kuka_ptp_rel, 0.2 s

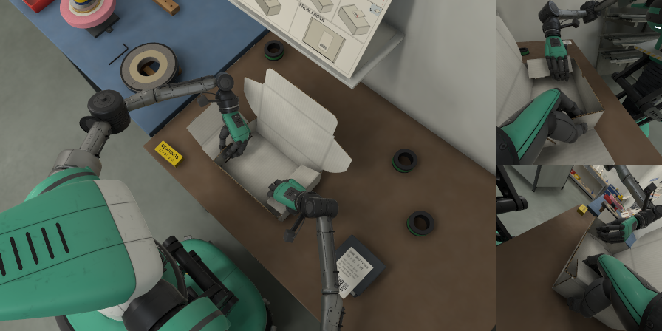R joints 62 47 -64 101 95 -66 -52, 457 -81 26, 1 4 -100, -7 100 4, 60, tips 16 17 124, 21 96 125, 4 87 126, -12 91 121, -27 98 106. L joints 76 43 -77 74 123 -91 -47, 443 154 58, -59 0 -80, -4 100 3, 0, tips 16 -35 124, 21 -49 125, 4 -51 125, -13 -49 122, -28 -55 110. Torso joints 221. Base. Camera 235 -327 1183, 19 33 -92, 71 -70 -11

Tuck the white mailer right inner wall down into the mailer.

R: PTP_REL {A1 -0.01, A2 0.16, A3 0.05, A4 0.13, A5 0.11, A6 -0.02, A7 -0.02}
R: GRIP(44.4)
L: PTP_REL {A1 -0.95, A2 -1.02, A3 -0.12, A4 -1.74, A5 -0.28, A6 0.07, A7 -1.05}
L: SET_thumb({thumb_x 0.6, thumb_y -5.2, thumb_z -2.1})
L: SET_index({index_x 0.1, index_y 1.9, index_z -1.3})
L: SET_middle({middle_x 0.0, middle_y 1.1, middle_z -0.2})
L: SET_ring({ring_x 0.7, ring_y 1.7, ring_z -1.4})
